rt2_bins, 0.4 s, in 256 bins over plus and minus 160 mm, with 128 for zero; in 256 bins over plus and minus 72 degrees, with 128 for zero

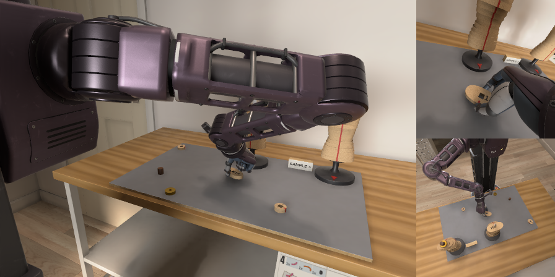R 451 -225 37, 21 31 -93, 83 -56 0, 19, tips 13 17 105, 12 61 105, 5 37 58, -9 34 52, -18 33 47. Base. Camera -207 -421 360, 87 37 -31, 39 -92 -1

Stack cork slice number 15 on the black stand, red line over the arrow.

0 150 126 201 127 129 140 243 128 128 128 128 128 128 128 128 127 128 128 128 128 128 127 128 128 128
